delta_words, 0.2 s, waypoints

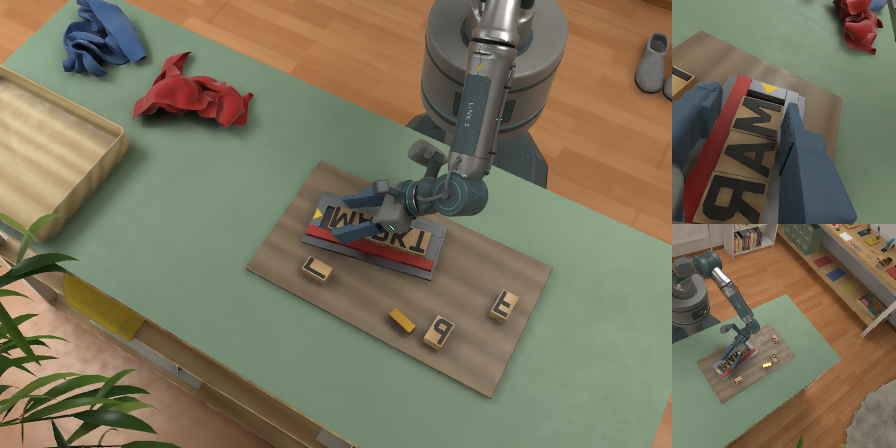R -16 1160 693, -77 58 29, 34 -2 94, 63. Base. Camera 1221, -3 87 49, 100 4 0

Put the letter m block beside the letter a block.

R right 8 up 24 near 21 ccw 7 B500500500
